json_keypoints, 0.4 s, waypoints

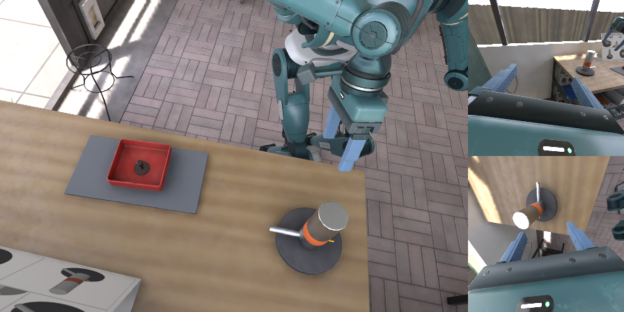R 431 -361 1048, 30 -10 -95, -91 26 -32, 80. L 423 183 1065, 72 -69 -7, -69 -69 -22, 110. Base. Camera 636 -658 1504, -46 21 -86, 32 95 6
{"right": {"points": [394.7, -348.8, 1161.7, 476.5, -374.2, 1063.7, 384.9, -348.0, 1031.9]}, "left": {"points": [336.8, 266.3, 1073.6, 378.0, 138.1, 1051.2, 467.7, 228.0, 1079.2]}, "base": [0.0, 0.0, 0.000]}

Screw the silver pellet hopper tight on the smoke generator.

{"done": true}
